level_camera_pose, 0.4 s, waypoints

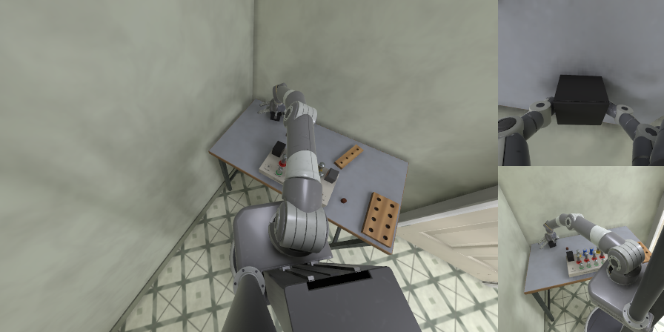R 201 878 929, 7 92 38, -96 -4 27, 66, tips 0 -47 176, 30 122 159, 0 43 178, -30 122 159. Camera 1728, 0 87 48, 100 0 0
R550719482507592538404496527066t500500500i500500500m500500500r500500500

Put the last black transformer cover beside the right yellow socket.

R552709479508592538405496531050t500528494i500487510m500463489r500488510
